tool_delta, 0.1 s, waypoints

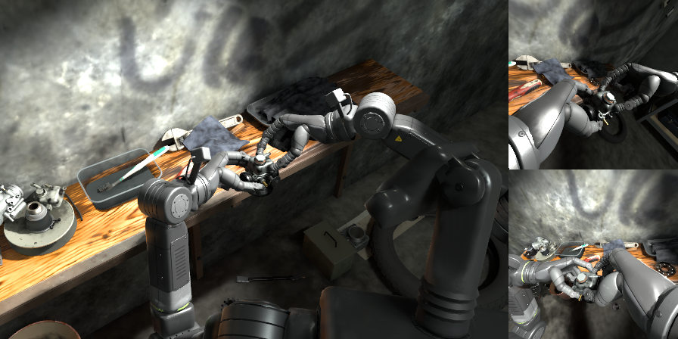R 48 668 709, -64 65 -40, -52 2 85, 21, tips 15 22 124, 14 72 125, 6 44 66, -9 40 59, -21 40 54. L 29 707 696, 89 43 15, 18 -3 -98, 38, tips 14 -22 124, 23 -77 125, 5 -74 125, -10 -43 56, -22 -42 51. Camera 1453, 2 70 71, 100 -3 0

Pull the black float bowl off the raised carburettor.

R503500497500500500485t503531490i505468489m500500499r499501498l500500499 L501500500501500500485t505467489i500517497m500520493r500501501l501500501
